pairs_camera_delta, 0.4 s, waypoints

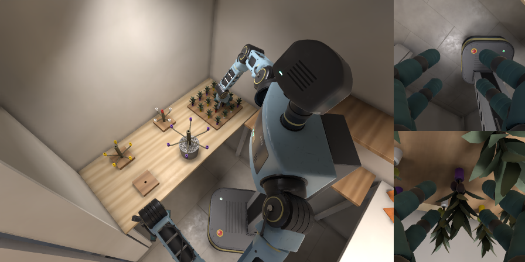R 184 -205 1496, 16 19 97, -92 -32 21, 46, tips 18 -31 131, 19 31 131, -19 31 131, -19 -31 131. L -134 374 839, -1 56 83, 10 -83 55, 39, tips 19 27 131, 19 -28 131, -19 -28 131, -19 28 131. Base. Camera 1201, 1 -56 -83

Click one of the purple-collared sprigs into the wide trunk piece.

R: position x=+6 y=+6 z=+36 rotation rx=+0.2 ry=-0.2 rz=+0.1 grip=-9 thumb thumb_x=+0 thumb_y=+5 thumb_z=+0 index index_x=+0 index_y=-5 index_z=+0 middle middle_x=+0 middle_y=-5 middle_z=+0 ring ring_x=+0 ring_y=+5 ring_z=+0 | L: position x=+0 y=+0 z=+0 grip=+1 thumb thumb_x=+0 thumb_y=+0 thumb_z=+0 index index_x=+0 index_y=+0 index_z=+1 middle middle_x=+0 middle_y=+0 middle_z=+1 ring ring_x=+0 ring_y=+0 ring_z=+0
